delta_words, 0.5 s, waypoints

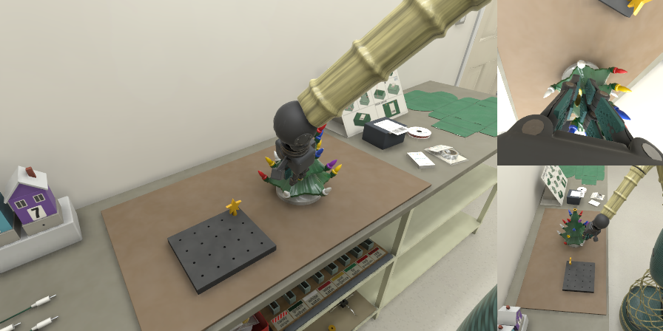R 98 448 643, 8 86 50, -57 -37 73, 12. Base. Camera 1466, -3 54 84, 100 5 0

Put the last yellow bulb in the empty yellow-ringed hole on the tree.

R right 4 down 7 away 7 close 12 B500500500
